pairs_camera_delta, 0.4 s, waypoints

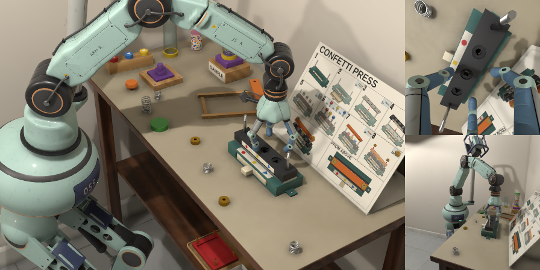R 185 19 1711, -2 81 59, 87 -28 40, 76, tips 0 -46 147, 40 23 147, -40 24 146. Camera 1895, 0 -81 -59

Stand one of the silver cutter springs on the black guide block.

position x=-1 y=-7 z=-5 rotation rx=+0.0 ry=+0.8 rz=+0.1 grip=-7 thumb thumb_x=+0 thumb_y=+6 thumb_z=+0 index index_x=-5 index_y=-3 index_z=+0 middle middle_x=+5 middle_y=-4 middle_z=+1
